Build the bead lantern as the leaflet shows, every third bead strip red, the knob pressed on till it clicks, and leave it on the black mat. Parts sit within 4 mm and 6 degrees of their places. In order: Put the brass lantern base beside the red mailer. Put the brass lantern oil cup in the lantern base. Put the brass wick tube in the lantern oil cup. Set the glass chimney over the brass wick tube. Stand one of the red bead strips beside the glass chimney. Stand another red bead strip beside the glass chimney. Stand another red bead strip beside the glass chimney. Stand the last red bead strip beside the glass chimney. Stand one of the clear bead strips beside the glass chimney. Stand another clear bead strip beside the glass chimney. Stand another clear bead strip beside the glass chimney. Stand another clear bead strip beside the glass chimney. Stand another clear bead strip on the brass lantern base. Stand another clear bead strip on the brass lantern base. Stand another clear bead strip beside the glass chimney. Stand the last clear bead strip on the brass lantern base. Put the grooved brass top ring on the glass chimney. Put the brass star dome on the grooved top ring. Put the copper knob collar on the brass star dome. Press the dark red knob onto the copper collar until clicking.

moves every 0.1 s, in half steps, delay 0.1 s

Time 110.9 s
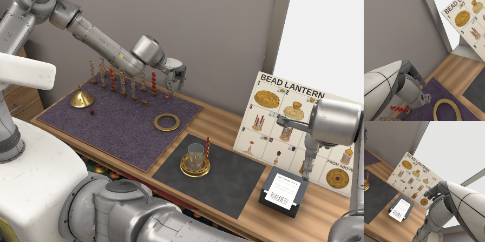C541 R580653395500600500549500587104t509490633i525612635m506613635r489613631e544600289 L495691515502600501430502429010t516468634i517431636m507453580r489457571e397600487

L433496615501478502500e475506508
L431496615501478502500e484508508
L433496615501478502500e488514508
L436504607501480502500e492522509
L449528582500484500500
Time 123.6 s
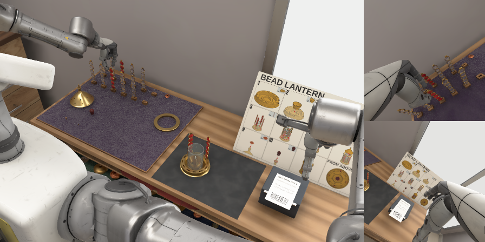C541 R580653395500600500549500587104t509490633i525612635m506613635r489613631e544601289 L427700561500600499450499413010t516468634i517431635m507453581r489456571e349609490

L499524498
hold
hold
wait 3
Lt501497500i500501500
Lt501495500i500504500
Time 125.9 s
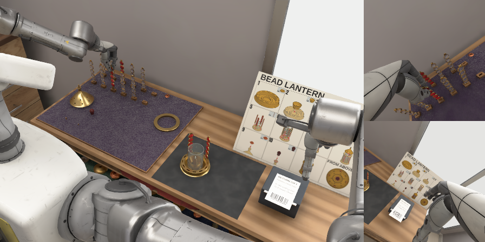C541 R580653395500600500549500587104t509490633i525612635m506613635r489613631e544601289 L427701561500600500450500413000t517457634i519441635m507453574r489456565e349612491

L497480499t502477490m500500497r500499497
Lt502477490m500500497r500499497
Lt502477490m500500497r500499498
Lt502477490m500500497
L499498498t502477490m500499498r500498499
Lt502477490e497512503
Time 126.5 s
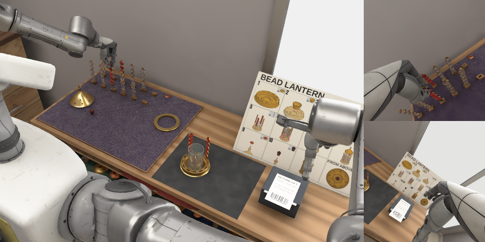C541 R580653395500600500549500587104t509490633i525612635m506613635r489613631e544601289 L427698561500600500450500414000t517457634i518441635m507452569r489455561e349609490

Lt502477490m500499499e489528506
Lt502477490e483538506
Lt502477490e482538504
L499484496t502477490e488524502
L504462492500498500500t502477490
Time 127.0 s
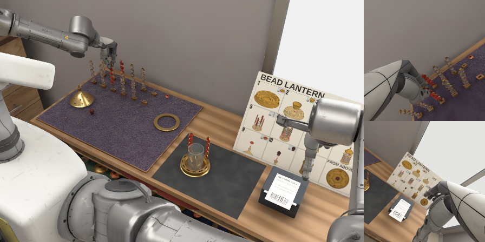C541 R580653395500600500549500587104t509490633i525612635m506613635r489613631e544600289 L427698561500600500450500414000t517457634i518441635m507451568r489453560e345615491

L510430484500496500500t502477490
L514400479500494500500t502477490
L522384470500492500500t502477490
L531382458500490500500t502477490e512442485
L547414438500486500500t502477490e525450492
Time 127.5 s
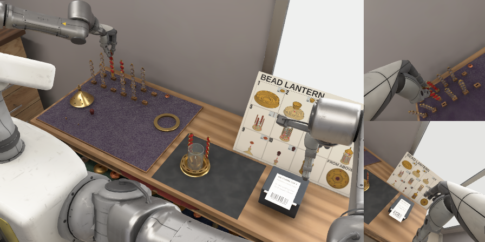C541 R580653395500600500549500587104t509490633i525612635m506613635r489613631e544600289 L430679557500600500453500412000t517457634i518441635m507451568r489453560e343609488

L567456415500480500500t502477490e540466501
L581490400500476500500t502477490e558478508
L583498395500474500500t502477490
L583500393500474500500t502477490
L583500393501474502500t502477490
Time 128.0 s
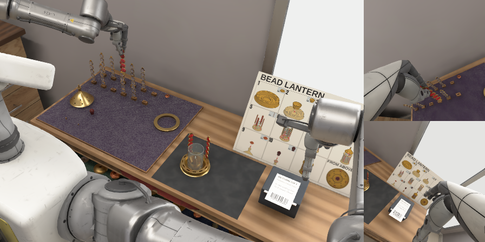C541 R580653395500600500549500587104t509490633i525612635m506613635r489613631e544600289 L447668536501600501470501405000t517457634i518441635m507451568r489453560e352600488

L583500393503474501500t502477490e611478504
L583500393502474499500t501477490e619476497
L583500393500474500500t501477490e625478488
L583502393500474500500t501477490e630480480
L583500395500474500500t501477490
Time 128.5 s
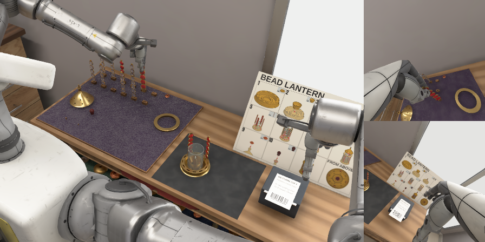C541 R580653395500600500549500587104t509490633i525612635m506613635r489613631e544600289 L468668509501600503493503400000t517457634i518441635m507451568r489453560e379595488

L583500395501474502500t501477490
L581500393501474502500t501477490e635486449
L581500393501474502500t501477490e634482433
L581498395502474499500t501477490e627490426
L581500393502474499500t501477490e624506423
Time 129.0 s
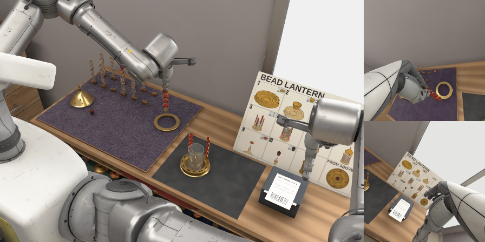C541 R580653395500600500549500587104t509490633i525612635m506613635r489613631e544600289 L490668482499600504516504401000t517457634i518441635m507451568r489453560e412590477

L579506396500474500500t501477490e619518421
L578516398500476500500t501477490
L575532402500476500500t501477490
L572550405502478499500t501477490e601574424
L554572427502482499500t501477490e581598450
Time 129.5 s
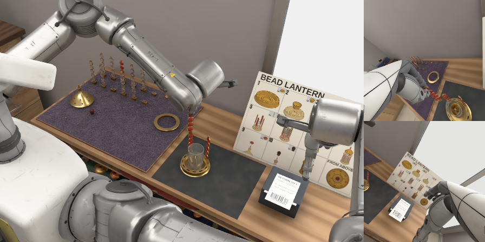C541 R580653395500600500549500587104t509490633i525612635m506613635r489613631e545600289 L511672456498600504538505408000t517457634i518441635m507451568r489453560e441595456

L531590458500490500500t501477490e554608480
L510590484t501477490e531594498
L501578496t501477490
L497560497501500497500t501477490
L497544497t501477490
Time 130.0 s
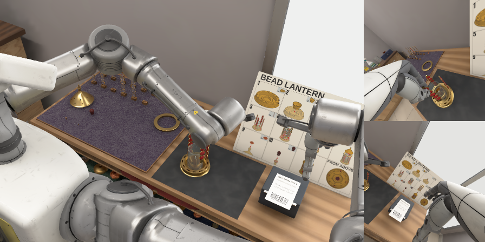C541 R580653395500600500549500587104t509490633i525612635m506613635r489613631e545601289 L519693446497600504546505411000t517457634i518441635m507451568r489453560e454617451

L497530499t501477490
L496518501t501477490
L496510501t501477490
Lt501477490
Lt501477490
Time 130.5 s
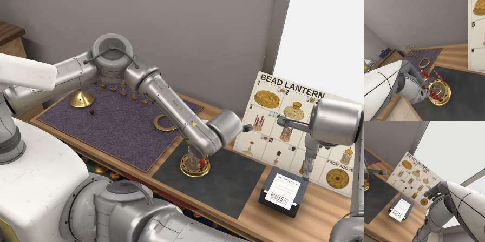C541 R580653395500600500549500587104t509490633i525612635m506613635r489613631e545601289 L519701446497600505546506412000t517457634i518441635m507451568r489453560e455622450

Lt501477490
Lt501477490
Lt501477490
Lt501477490
Lt501477490
Lt501477490
Lt501477490
Lt501477490
L496498499t501477490
L494500502t501477490
L494502502t500477490
L496504501t500477490
L497506499t500477490
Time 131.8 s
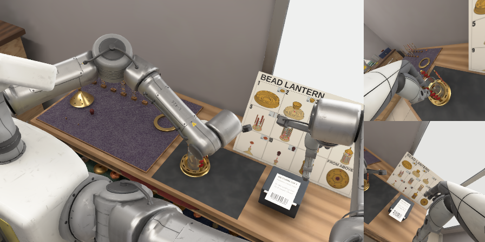C541 R580653395500600500549500587104t509490633i525612635m506613635r489613631e545601289 L519701446497600505546506412000t517457634i518441635m507451568r489453560e455622451

L497508499t500477490
Lt500477490
Lt500477490
Lt500477490
Lt500477490
Lt500477490
L497504499t500477490i504524489
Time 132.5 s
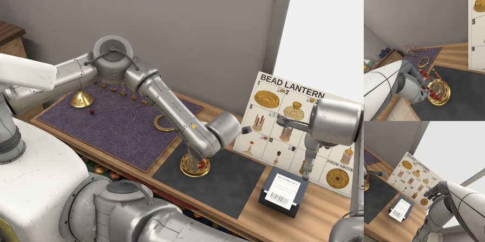C541 R580653395500600500549500587104t509490633i525612635m506613635r489613631e545601289 L519703446497600505546506412000t517457634i518441635m507451568r489453560e455623451

L497510499t500477490
L497512499t500477490
L497510499t500477490
L496506499t500477490
L496502499t500477490
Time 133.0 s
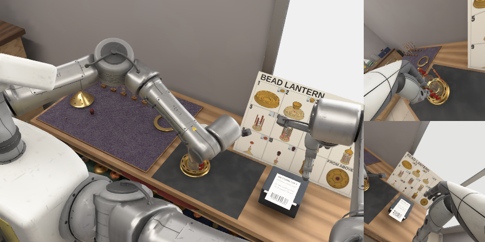C541 R580653395500600500549500587104t509490633i525612635m506613635r489613631e545601289 L519706446497600505546506412000t517457634i519441635m507451568r489453560e455625451

Lt500477490
Lt501477490
Lt501478491i503522489
Lt500489497i501511496
Lt500501500i501500500
Li501499500
hold
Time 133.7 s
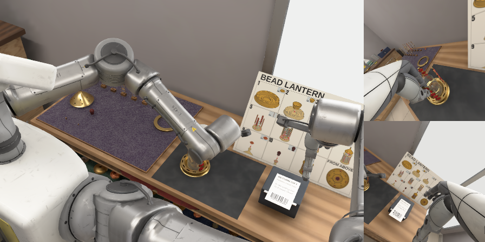C541 R580653395500600500549500587104t509490633i525612635m506613635r489613631e545601289 L519706446497600505546506412000t517458634i518440635m507451568r489453560e455625451

Lt500500499i500499500
Lt500501500i500499500
Lt499506500i499495500m500500501r500501501
Lt498509500i498492500m500501506r500502505
Lt499507500i498494500m500502508r500503507
Lm500501504r500502507
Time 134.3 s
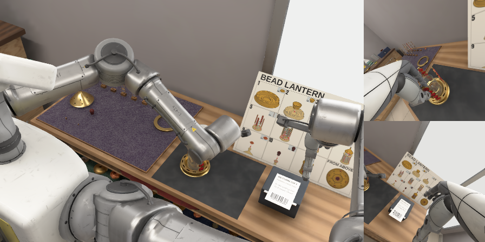C541 R580653395500600500549500587104t509490633i525612635m506613635r489613631e545601289 L519706446497600505546506412005t516464634i518434635m507451569r489454562e455625451

Li499500500m500502505r500501506
hold
L497484499m500501504
L497460499r500500501
L489438512500502500500m499499502e489440499
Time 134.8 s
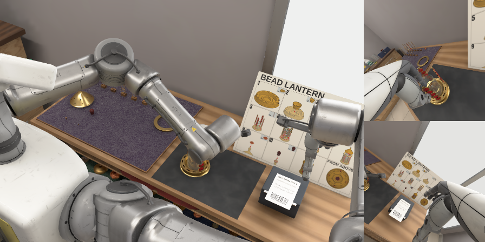C541 R580653395500600500549500587104t509490633i525612635m506613635r489613631e545601289 L519705446497600505546506412008t516467634i516431636m507455578r489456571e455625451

L475428533500506500500e471420516
L456440563499514498500e450430548
L436468593498520501500m500499501e427458579
L424490614498524501500e412472590
L423498618498526501500e406480586
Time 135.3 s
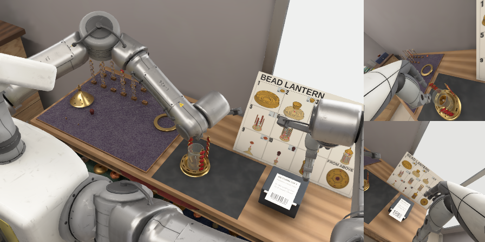C541 R580653394500600500549500587104t509490633i525612635m506613635r489613631e545600289 L512692457498600505538505408009t516467634i516431635m507454579r489456571e445609460

L422496616498526501500e394494588
L423496612498526501500
L421498612499524498500
L422498616499524498500
L422498616500526500500
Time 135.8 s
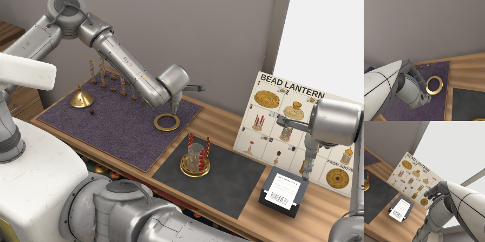C541 R580653395500600500549500587104t509490633i525612635m506613635r489613631e544600289 L493691487499600503516504401009t516467634i516431635m507453580r489456571e417607482

L422498614498526501500e389500539
L422496614498526501500e390504532
L424496615499524498500e392506525
L422496616499524498500e399510519
L424496614499526498500e405512512
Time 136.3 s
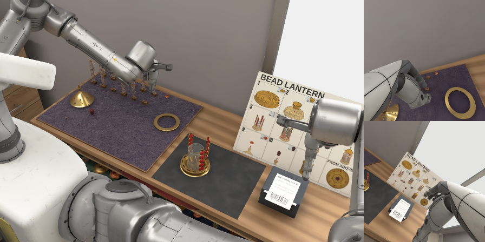C541 R580653395500600500549500587104t509490633i525612635m506613635r489613631e544600289 L473691517499600502493502400009t516467634i516431635m507453580r489456571e388607492

L422496616499526498500e414514507
L424498615499526498500e425514504
L424496615499524498500e437516502
L424496615499524498500e452516501
L422496616499526498500e466514501
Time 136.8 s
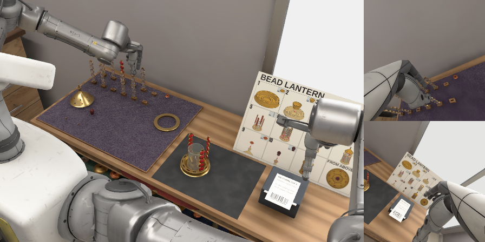C541 R580653395500600500549500587104t509490633i525612635m506613635r489613631e544600289 L454691547500600501470500405009t516467634i516431635m507453580r489456571e366610493

L423496618499526498500
L435510602500522500500
L450532578502516499500
L471548547501510497500
L488554521
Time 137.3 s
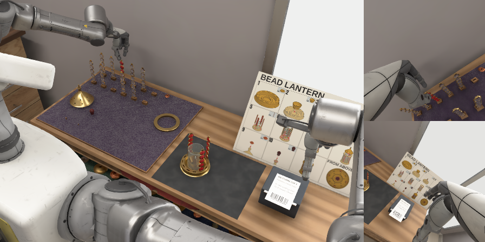C541 R580653395500600500549500587104t509490633i525612635m506613635r489613631e544600289 L437694573499600499451499413009t516467634i516431635m507453580r489456571e361615494

L499546503502500499500
L501534496
L499518496
hold
hold
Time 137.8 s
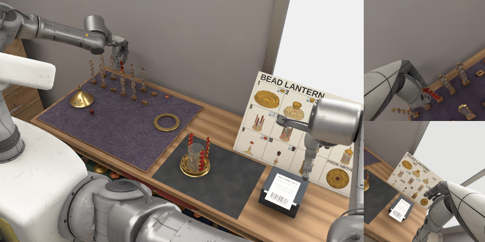C541 R580653395500600500549500587104t509490633i525612635m506613635r489613631e544600289 L436704576500600500450500414009t516467634i516431635m507453580r489456571e362622496

hold
L499498498
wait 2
Lt500501500
Lt500498500i500504500
Lt500496500i500505500
Li501505500
Lt501497500i501506500
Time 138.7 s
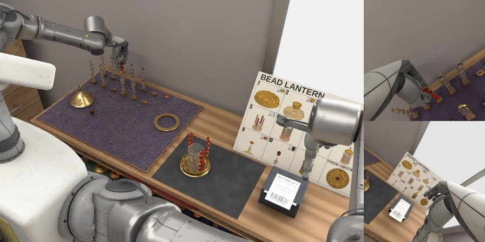C541 R580653395500600500549500587104t509490633i525612635m506613635r489613631e544600289 L436705576500600500450500413006t516466634i517434636m507453580r489456571e362622496

Lt501497500i501505500
Li500505500
Lt500497501i500506500
Lt500497501
L497498499t500500499i500502499
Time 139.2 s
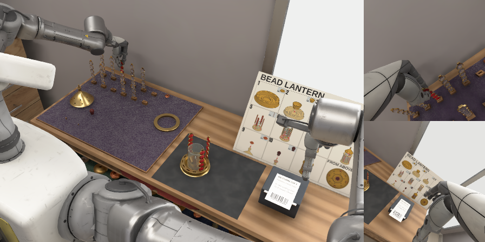C541 R580653395500600500549500587104t509490633i525612635m506613635r489613631e544600289 L436705576500600500450500413000t517462634i517441636m507453580r489456571e362622496

Lt501490496i502511496m500500499r500500499
Lt502480492i504520491m500500496r500500497
Lt503474489i505524488
L497490499t503475490m500500497r500500497e508492499
L497478499t503475490m500500497r500500497
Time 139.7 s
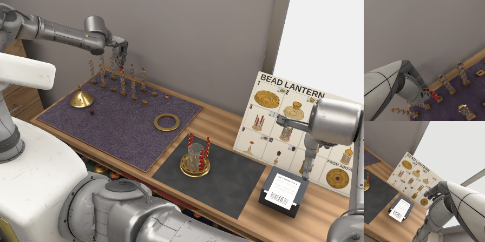C541 R580653395500600500549500587104t509490633i525612635m506613635r489613631e544600289 L436705576500600500450500413000t517460634i518444635m507453577r489456569e363622496

L499466498t503476490m500500497r500500497
L497464497t503475490m500500497r500500497
L497470497t503476490m500500497r500499497
L497484499t503476490m500500497r500499497
Lt503476490m500500497r500499497
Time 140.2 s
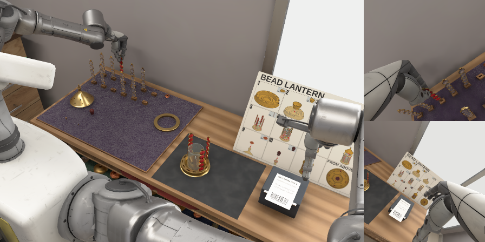C541 R580653395500600500549500587104t509490633i525612635m506613635r489613631e544600289 L436698576500600500450500413000t517460634i518444635m507453572r489456564e362618495

Lt503476490m500500497
Lt503476490m500499497r500499498
L500484494t503476490
L504464486t503476490r500498499
L510432478500502500500t503476490
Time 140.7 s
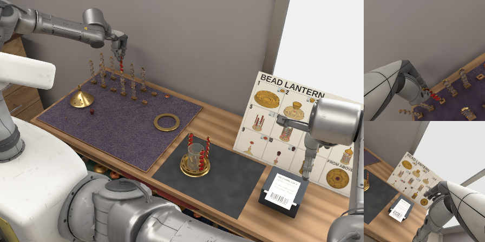C541 R580653395500600500549500587104t509490633i525612635m506613635r489613631e544600289 L436697576500600500450500413000t517460634i518444635m507452568r489454560e362618495

L515402468500504500500t503476490e493446485
L522388453500506500500t503476490e491436480
L533390434500508500500t503476490e493436479
L545418414500512500500t503476490e494450481
L557450397498514501500t503476490e499462485
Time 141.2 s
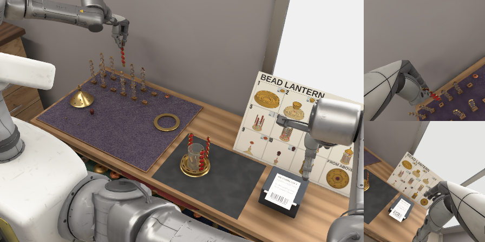C541 R580653395500600500549500587104t509490633i525612635m506613635r489613631e544600289 L441674566500600501447501415000t517460634i518444635m507452568r489453560e358604491

L561480385498514501500t503476490e503476491
L564496382500514500500t503476490e511482494
L564506380500516500500t503476490e518488498
L563510378497516499500t503476490e525490500
L564510380497516499500t503476490
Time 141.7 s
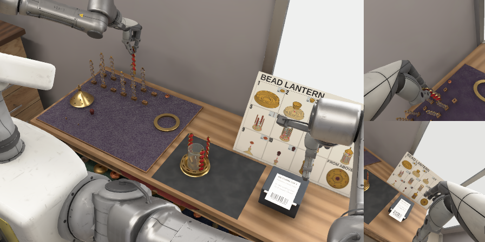C541 R580653395500600500549500587104t509490633i525612635m506613635r489613631e544600289 L457668538500600502437502423000t517460634i518444635m507452568r489453560e358597488

L564512382499516498500t503476490
L562514383500516500500t503476490
L562514383497514499500t503476490e556498503
L562514383497514499500t503476490e564496502
L562512381499516498500t503476490e570498500
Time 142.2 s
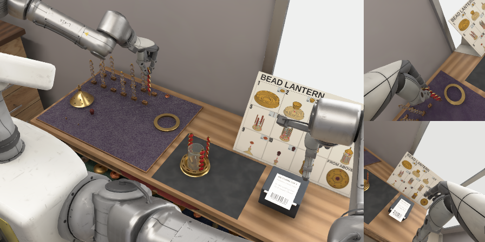C541 R580653395500600500549500587104t509490633i525612635m506613635r489613631e544600289 L474671508501600502427502432000t517460634i518444635m507452568r489453560e368596489

L562512381500516500500t503476490e575502498
L562512383500516500500t503476490e583506496
L563512384499514498500t503476490e587502490
L562512383499516498500t503476490
L562514383499516498500t503476490
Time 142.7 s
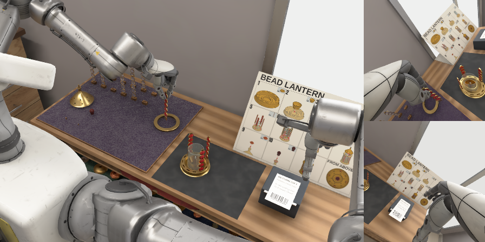C541 R580653395500600500549500587104t509490633i525612635m506613635r489613631e544600289 L491675478501600502419502442000t517460634i518444635m507452568r489453560e388596487

L561516383499514498500t503476490
L549536406499512498500t503476490e587528482
L531568439t503476490i505523489e568552495
L513584470499504498500t503475490e546568506
L501580489t503475490
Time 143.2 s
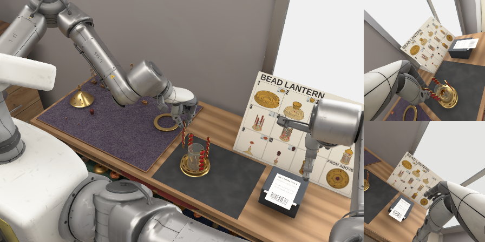C541 R580653394500600500549500587104t509490633i525612635m506613635r489613631e545600289 L505684453502600502413503451000t517460634i518444635m507452568r489453560e409601483

L496562499t503476490
L496546499t503476490
L497530499t503476490
L497518499t503476490
L498510501t503476490
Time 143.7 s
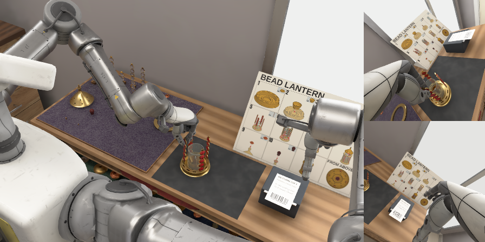C541 R580653395500600500549500587104t509490633i525612635m506613635r489613631e544601289 L506699452502600502413503452000t517460634i518444635m507452568r489453560e414614486

Lt503476490
L496500499t503476490
Lt503476490
Lt503476490
Lt503476490
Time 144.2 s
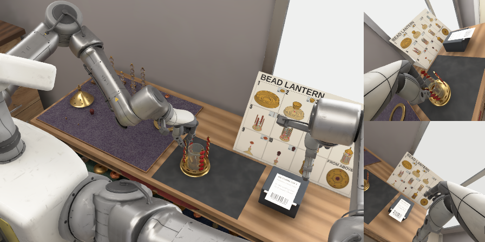C541 R580653395500600500549500587104t509490633i525612635m506613635r489613631e544601289 L506701452503600502413503452000t517460634i518444635m507452568r489453560e414616486

Lt503476490
Lt503476490
Lt503476490
Lt503476490
Lt503476490
Lt503476490
L496502501t503476490
L496504501t503476490
L496504501t503476490
L497506499t503476490
L497508499t503476490
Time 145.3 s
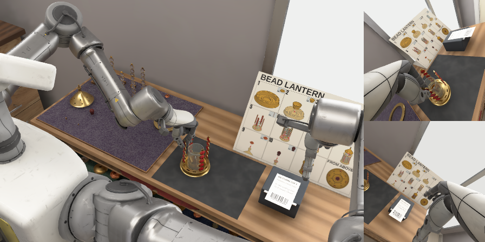C541 R580653395500600500549500587104t509490633i525612635m506613635r489613631e544601289 L505702452503600502413503452000t517460634i518444635m507452568r489453560e413617486

L497506499t503476490
L497502499t503476490
Lt503476490
Lt503476490
Lt503476490
L497502499t503476490
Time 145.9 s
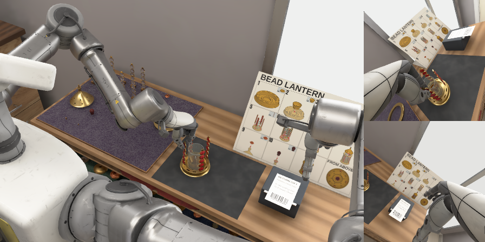C541 R580653395500600500549500587104t509490633i525612635m506613635r489613631e544601289 L505703452503600502413503452000t517460634i518444635m507452568r489453560e414618487

L497508499t503476490
L497512499t503476490e508506497
L498512501t503476490
L498506501t503476489
Lt503476489
